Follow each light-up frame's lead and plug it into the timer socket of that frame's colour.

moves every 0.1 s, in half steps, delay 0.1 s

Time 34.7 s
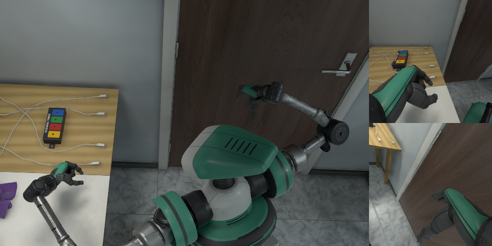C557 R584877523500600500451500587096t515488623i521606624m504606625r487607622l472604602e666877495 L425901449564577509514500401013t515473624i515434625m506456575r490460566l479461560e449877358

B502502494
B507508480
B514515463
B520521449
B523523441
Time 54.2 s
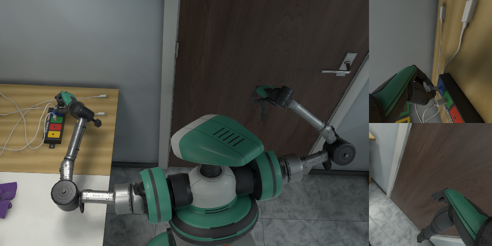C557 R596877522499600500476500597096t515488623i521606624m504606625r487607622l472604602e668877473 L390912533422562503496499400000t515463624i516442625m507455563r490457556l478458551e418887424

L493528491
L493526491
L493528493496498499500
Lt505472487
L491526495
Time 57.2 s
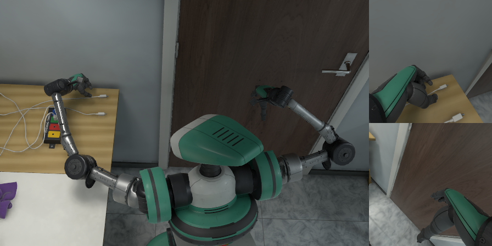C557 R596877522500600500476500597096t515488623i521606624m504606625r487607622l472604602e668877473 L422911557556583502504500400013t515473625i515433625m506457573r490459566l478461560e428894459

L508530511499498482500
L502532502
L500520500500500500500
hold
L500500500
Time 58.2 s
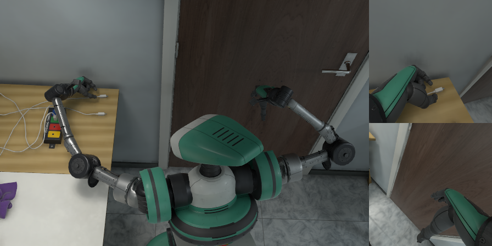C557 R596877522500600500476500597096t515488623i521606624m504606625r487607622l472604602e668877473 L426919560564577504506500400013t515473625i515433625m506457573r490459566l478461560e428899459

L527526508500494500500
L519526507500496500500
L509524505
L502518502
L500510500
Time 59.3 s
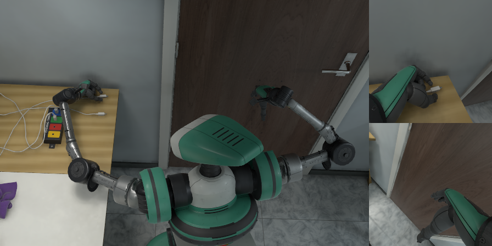C557 R596877522500600500476500597096t515488623i521606624m504606625r487607622l472604602e668877473 L430926561564577506509500400008t515470625i515436626m506457574r490459566l478461560e428902456

Lt499495500i500506500
Lt499495500i500505500
Lt500495500i501506500
Lt500494500i501506500
Lt500495498i501505498r500500499
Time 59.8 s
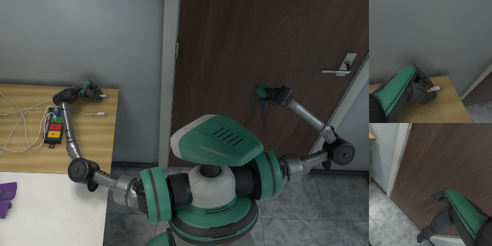C557 R596877522500600500476500597096t515488623i521606624m504606625r487607622l472604602e668877473 L430926561564577506509500400001t516465625i516441626m506457574r490459566l478461560e428902456

Lt500491496i501509496m500500498r500500497l501500498
Lt500490496i501510496m500500497
L500486498t500493498i501505498r500500497l501499497
L500460498t500494499m500500497r500500497
L487438494501500508500m500500497l500500498
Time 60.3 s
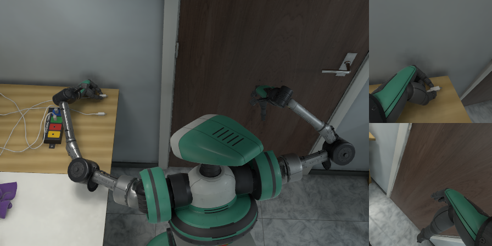C557 R596877522500600500476500597096t515488623i521606624m504606625r487607622l472604602e668877473 L430922561564577506509500400001t515465625i516442625m506457571r490459563l479460557e428901456

L467432485499500522500m500500497r500500497l500500498
L444432474497502537500
L424434464497504549500
L413438460498504557500
L409440459496502559500t501493497i501506498m500499498r500499499l500499499
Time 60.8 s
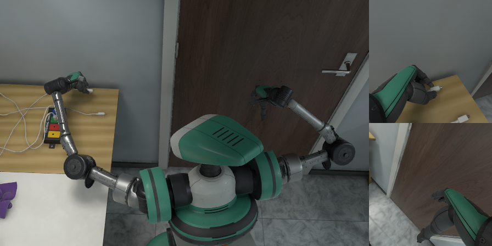C557 R596877522500600500476500597096t515488623i521606624m504606625r487607622l472604602e668877473 L413905554533594504507502400001t515465625i516442625m506456568r490460560l479460555e425890455

L413440456496502559500t501492497i501507498l500499498
L418444451496504559500t501491497i501509497m500500497r500499498
L435454439496504559500t501490497i501510497m500500497r500499498l500499498e480478444
L457468423496504559500t501494498i501507498r500499498
L478482404496504559500t501493498i501507498
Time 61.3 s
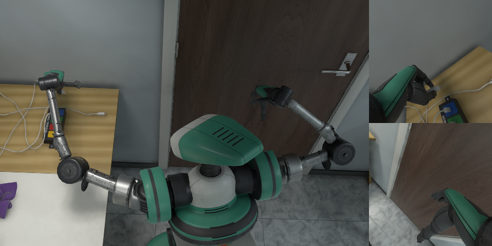C557 R596877522500600499476500597096t515488623i521606624m504606625r487607622l472604602e668877473 L391892539478598502502503400001t516464624i516442625m506456564r490458558l478458552e420883442

L498492391496502559500t501492497i501509497
L511512395498502555500t501490497i501510497r500499499
L515536419497504551500t501489497i502511497l501500499
L509556450496504543500i502511496m500499499
L503568479497502533500
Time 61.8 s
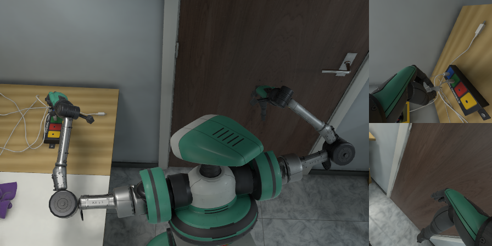C557 R596877522499600500476500597096t515488623i521606624m504606625r487607622l472604602e668877473 L390897516434575502498501400000t516464624i516442626m506455563r490457556l478458551e419880410

L501564496497502525500
L500552500499502518500t501490497i501509497
L500532500500500512500t501493498i500505498
L500514500t501495499i500504499m500501502r500501501l500501501
Lr500501502l500501502
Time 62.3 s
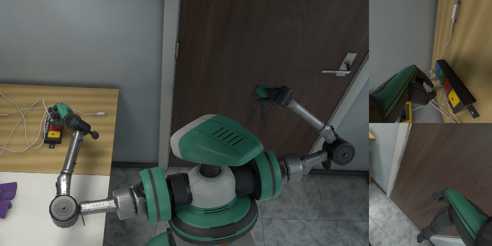C557 R596877522500600500476500597096t515488623i521606624m504606625r487607622l472604602e668877473 L390908516423564502497500400001t516465624i516442625m506455563r490457557l478458551e420879406

Lm500501503
Li501506498
L502502498
L501508496502502502500
L501514496505502503500
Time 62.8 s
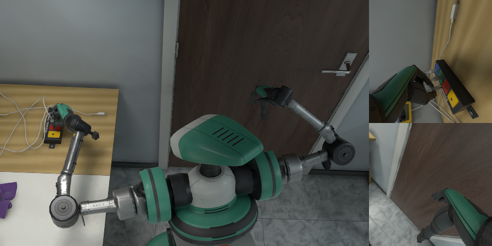C557 R596877522500600500476500597096t515488623i521606624m504606625r487607622l472604602e668877473 L390909515423564503496501400001t516465625i516442625m506456566r490458558l478459553e420879406

L502512498
L500510500
L500510500
L500508498
Lt502494498m500500501r500500501l501500501
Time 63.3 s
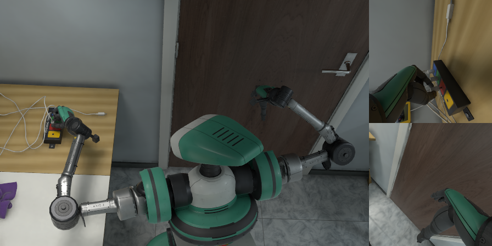C557 R596877522499600500476500597096t515488623i521606624m504606625r487607622l472604602e668877473 L390911515422563505496502400001t515465625i516442625m506456566r490458558l478459553e420878405

Lt502493498i501507498
Lt502492497i501508497m500500499r500500499l500500499
Lt502491497i501509497m500499498l500499498
L498504500t503483494i503517494m500500498l500500499
L498506500t504474489i505525489
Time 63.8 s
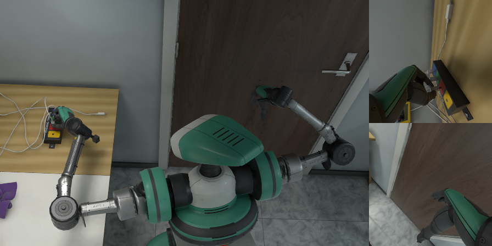C557 R596877522499600500476500597096t515488623i521606624m504606625r487607622l472604602e668877473 L390912515422563505496502400000t515464624i516442625m507455565r490458558l478459552e420878405

L498508498t505470487i506529486m500500499r499499499
L495512497t505470486m500500499l500499499
L495514497m500499498r500499498
L495516495
L495518493t505472487i506529485
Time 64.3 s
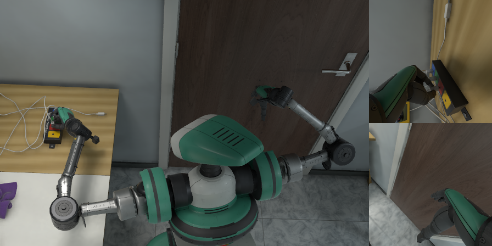C557 R596877522499600500476500597096t515488623i521606624m504606625r487607622l472604602e668877473 L390913515422563505496503400000t515462624i516442625m507455563r490457556l478458551e421878404

L495522493
L493522493
L493522493
L493522493
hold
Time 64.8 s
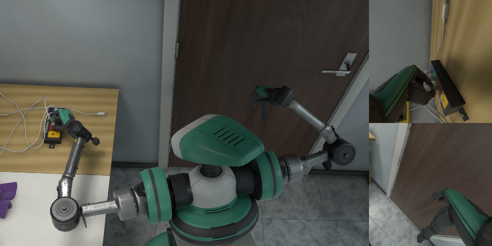C557 R597877522499600500476500597096t515488623i521606624m504606625r487607622l472604602e668877473 L390914514422562506495504400000t514461623i516441626m507455563r490457556l478458551e421877403

hold
hold
L495510497498500498500t504487495i503516494
L498500500t501500500i500501500
L498500500500500500500t500501500i500499500
L502498500t500501500i500499500
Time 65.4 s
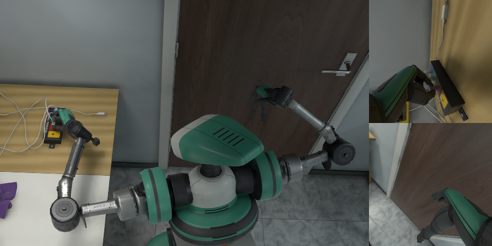C557 R596877522500600500476500597096t515488623i521606624m504606625r487607622l472604602e668877473 L390914514422563506495503400001t514463624i516440626m507455563r490457556l478458551e421878403

L520486499t500502500i500499500
L540472500499500496500t500503500i500498500
L546472508499500480500t500509500i499494499m500502503r500501504l501502502
L541480516499500464500i499495499m500501504l500501503
L534488523499500452500t501506501m500501508r500502507l501502506
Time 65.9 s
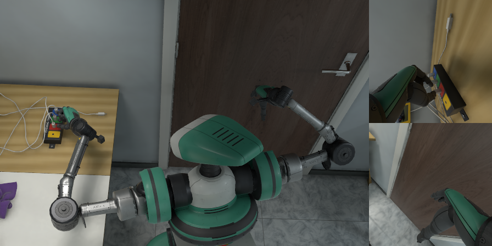C557 R596877522499600500476500597096t515488623i521606624m504606625r487607622l472604602e668877473 L398910515428570506496504400008t514468624i515435626m507456564r490458558l478459552e420878405

L530494528498500444500t501503501m500500505
L529496530497500440500r499500503l500500503
L529498530499500437500m500500502r500500502l500500502
L526498529499500437500r500500502l500500502
L526498529499500439500m500500502
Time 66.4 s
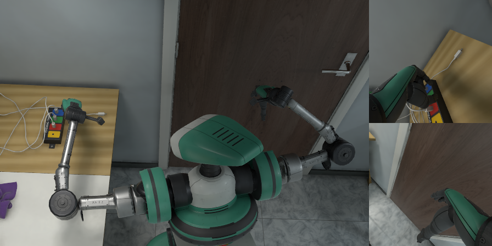C557 R596877522500600500476500597096t515488623i521606624m504606625r487607622l472604602e668877473 L408910523474597503498503400014t515473625i515433625m507456571r490459564l478460558e418882416

L526500529499500439500m499500502e496508541
L526502529499500439500m499500502r500501501e498508539
L524502529499500439500m500500502e500512538
L524506529499500439500m500500502e500516540
L524504527500500443500i500501500
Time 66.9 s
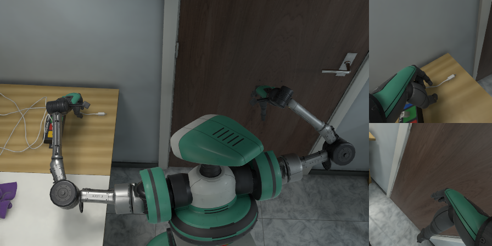C557 R596877522500600500476500597096t515488623i521606624m504606625r487607622l472604602e668877473 L417910530530595501499501400014t515473625i515433625m506457573r490460566l479461559e418886427

L524506523499500450500
L519512519498500460500
L514520516500500470500
L507530509499500482500
L502534502
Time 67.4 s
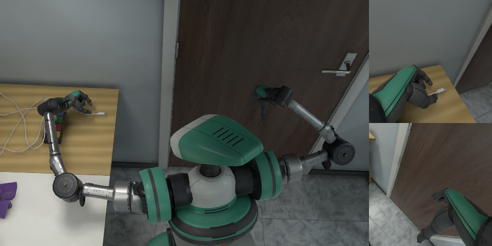C557 R596877522500600500476500597096t515488623i521606624m504606625r487607622l472604602e668877473 L424912535562578500500500400013t515473625i515433625m506457574r490460566l479461559e418889433

L500522500
hold
hold
L512508502500498500500
L523516507500496500500
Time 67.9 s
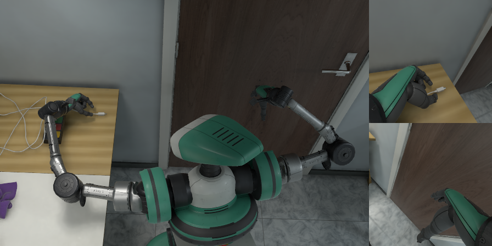C557 R596877522500600500476500597096t515488623i521606624m504606625r487607622l472604602e668877473 L424917536565576500500500400013t515473625i515433625m506457574r490460566l479461559e419891434

L529522508500494500500
L529524508502494502500
L521526507502496502500
L512524502500498500500
L504518501
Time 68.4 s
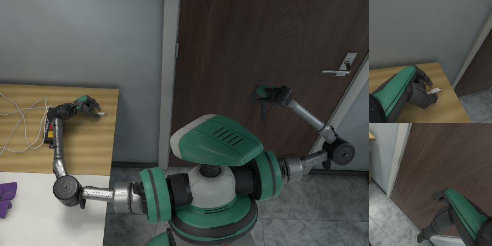C557 R596877522500600500476500597096t515488623i521606624m504606625r487607622l472604602e668877473 L431923538564577503504500400013t515473625i515433625m506457574r490460566l479461559e418892431

L500512500
L500504500
hold
hold
Lt499495500i500504500
hold
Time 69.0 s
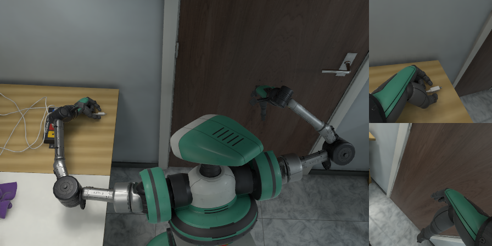C557 R596877522500600500476500597096t515488623i521606624m504606625r487607622l472604602e668877473 L431926538564577503504500400012t515473625i515434625m506457574r490460566l479461559e419892431

Lt499495500i500504500
Lt500495500i501505500
Lt500495500
Lt499495500i500505500
Lt499494499i500505500
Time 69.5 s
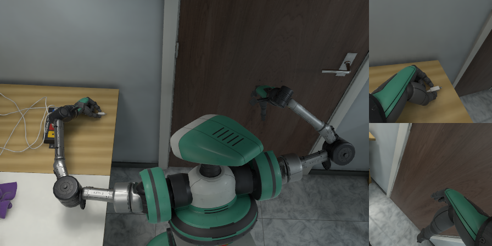C557 R596877522500600500476500597096t515488623i521606624m504606625r487607622l472604602e668877473 L431926538564577503504500400003t516466625i516440625m506457574r490460566l479461559e419892431

Lt499498499i500502500
Lt500495498i501504498m500500499
Lt500491497i501508497m500500497r500500497l500500498
L500486500t500494498i501504498
L500460500m500500497r500500497l501500497
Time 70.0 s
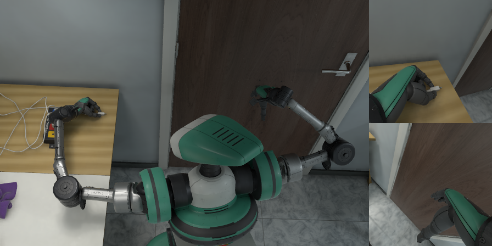C557 R596877522500600500476500597096t515488623i521606624m504606625r487607622l472604602e668877473 L431926538564577503504500400000t516464624i516441625m506457573r490460565l478460558e419892431

L486438502501500508500i501504499m500500497r500500497
L464430503499500524500m500500497l500499498
L441430509498500539500i500505499m500500497r500499498l500499498
L419434512499502551500i500506498m500500497r500499498e504470540
L407436513498502559500
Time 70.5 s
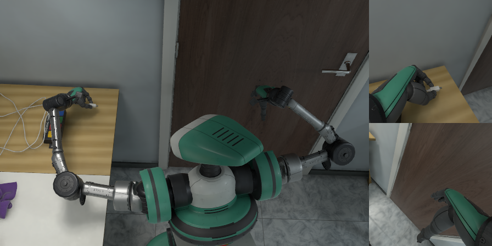C557 R596877522500600500476500597096t515488623i521606624m504606625r487607622l472604602e668877473 L418908540542591503503501400000t515464624i516441625m506456568r490459561l479460555e419887437

L405436514499502563500t501494499i501507498r500499498l500500499
L412442505499502563500t501492498i501508498m500499498l500500498
L421448487497502563500t501491497i501509497m500499498r500499498
L437458459497502565500t501490497m500500497r499499498l500499498
L457468427499502563500t501489496i502511496m500500498
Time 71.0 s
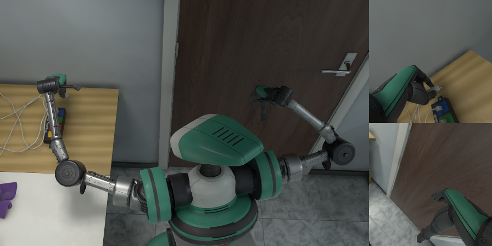C557 R596877523500600500476500597096t515488623i521606624m504606625r487607622l472604602e668877473 L394894538486599501500501400000t515464624i516442625m506455565r490458558l478459552e420880441

L479482400500502559500m500500498r499499498
L499494381500502553500l500500499
L509514383497502549500r500499499
L510534404497500547500
L507556436498500541500e525494407
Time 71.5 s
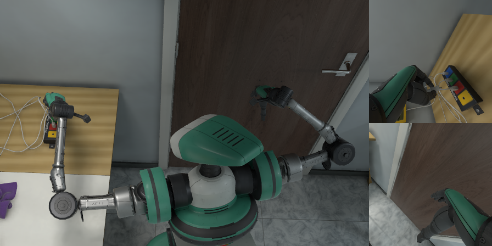C557 R596877522499600500476500597096t515488623i521606624m504606625r487607622l472604602e668877473 L390894510440580502498501400000t516464624i516442625m506455563r490457556l478459551e420879406

L504568471499502533500
L501566494498502527500
L500554500497502521500t501491498i501509497
L500534500500500512500t501494499i500505498
L500514498501500504500t501495499i500504499m500500501r500501501l501500501
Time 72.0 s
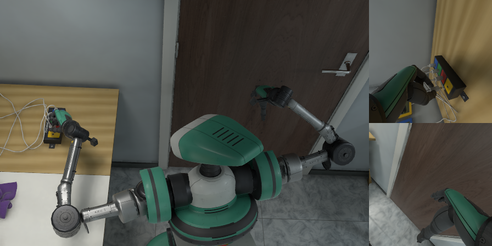C557 R596877522500600500476500597096t515488623i521606624m504606625r487607622l472604602e668877473 L390908507424564503497500400001t515464624i516442625m506455563r490457556l478459551e423878397

Lm500500502r500501502l501500502
L500498500m500500503l501501502
Li501506498r500500502
hold
L500500500
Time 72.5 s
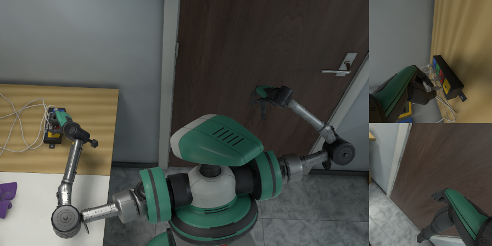C557 R596877522500600500476500597096t515488623i521606624m504606625r487607622l472604602e668877473 L390908507424564503497500400001t516464624i516441625m507455566r490458559l479460553e423878397

L500508500498500502500
L502516498499500504500
L502514498
L500510498500500502500
L498510498
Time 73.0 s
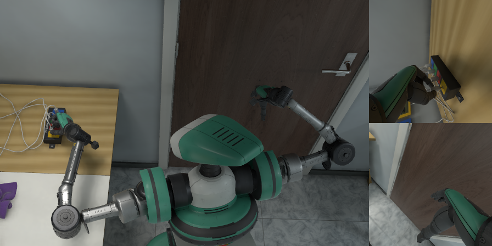C557 R596877522500600500476500597096t515488623i521606624m504606625r487607622l472604602e668877473 L390911506422563502497500400001t516464624i516441625m507455566r490458559l479460553e423878397

L498510498
hold
Lt502494498i501506498
Lt502493498i501508498r500500499
Lt502492498m500500499l500499499
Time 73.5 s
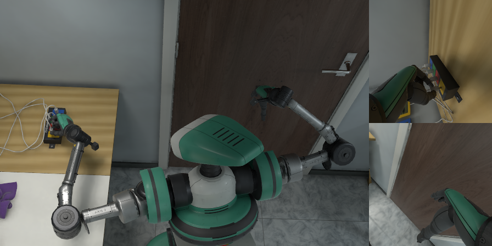C557 R596877522499600500476500597096t515488623i521606624m504606625r487607622l472604602e668877473 L390912506422562503496500400001t515464624i516441625m507455566r490458559l479460553e423878397

Lt503488496i502512496r500500498
L498506500t504479492i504521491r500500499
L498508498t505471487i506529486m500500499
L498510498m500500498r500499499l500500499
L495512497i505529485
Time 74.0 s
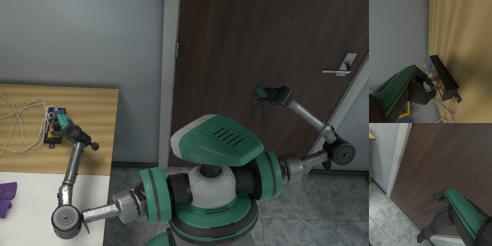C557 R596877522499600500476500597096t515488623i521606624m504606625r487607622l472604602e668877473 L390912506422562503496500400000t515463624i516442625m507455564r490458557l478459552e423878397

L495514497
L495518495r500500499
L495520493
L493522491
L493522493
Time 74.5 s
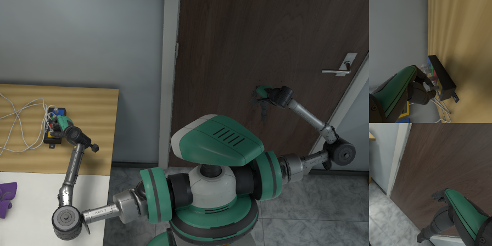C557 R596877522499600500476500597096t515488623i521606624m504606625r487607622l472604602e668877473 L390914506422562504496501400000t515462624i516442625m507455563r490457556l478459551e423878396

L493522493
L493522493
hold
hold
Lt505472487i506529486l500499500
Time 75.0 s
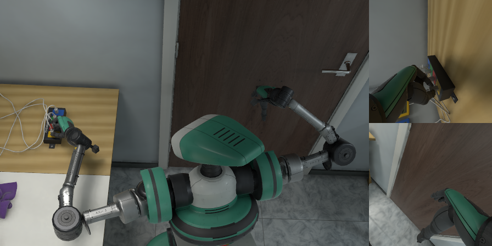C557 R597877522499600500476500597096t515488623i521606624m504606625r487607622l472604602e668877473 L390914505421562504496501400000t514461623i516441625m507455563r490457556l478459551e424878395

L491518495t503479491i504523490
L493510497498500498500t501493498i501508498l501500500
L498500500500500500500t501501500i499500500l500501500
Lt500502500i498500499
L500498500t500502500i499499499
L516490500t500502500i500498500
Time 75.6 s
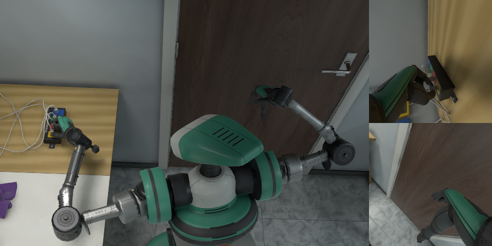C557 R596877522500600500476500597096t515488623i521606624m504606625r487607622l472604602e668877473 L390914505421562504496501400001t514463624i515439625m507455563r490457556l478459551e424878395

L534478499t501507500i500495500m500500502r500501502l501500501
L546470499t501510500i500492500m500502504r500503503
L552464498t501509501i500494500m500501507r500502506l501502505
L557458500t501506501m500500505r500501504l500501503
L555454500m500500506r500500503l501502504
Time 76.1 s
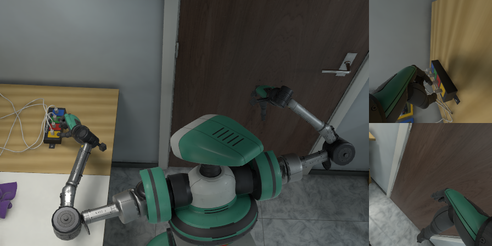C557 R596877522500600500476500597096t515488623i521606624m504606625r487607622l472604602e668877473 L401907505421562504496501400014t514473624i515431625m507457568r490460560l478460554e423878396

L548458499m500500502r500500502l501500504
L540466498m500500502r500500502
L530474500m499500502r500500502
L520480499r500500502l500500502
L510490499r500500502
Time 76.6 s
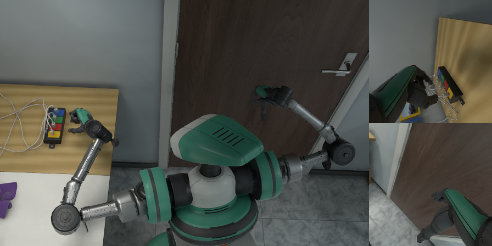C557 R596877522500600500476500597096t515488623i521606624m504606625r487607622l472604602e668877473 L412898505421562504496501400016t515475625i515431625m506457573r490460564l479461559e422878400

L504496499r500500502
hold
hold
hold
hold
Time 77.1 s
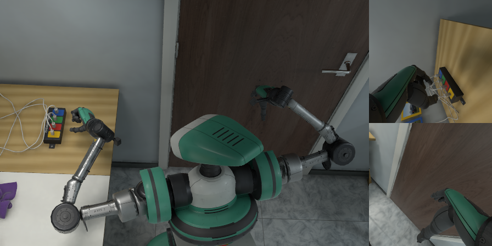C557 R596877522500600500476500597096t515488623i521606624m504606625r487607622l472604602e668877473 L413897505421562504496501400016t515475625i516431625m506457574r490460566l479461560e422878400

hold
hold
hold
hold
hold
